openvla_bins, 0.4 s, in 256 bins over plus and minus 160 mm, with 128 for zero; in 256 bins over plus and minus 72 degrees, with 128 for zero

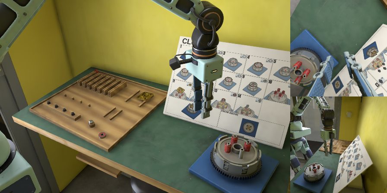R 173 35 791, 9 82 57, -39 -50 77, 31. Base. Camera 610, -6 -84 -54

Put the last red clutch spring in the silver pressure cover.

79 102 181 130 118 117 57 128 128 128
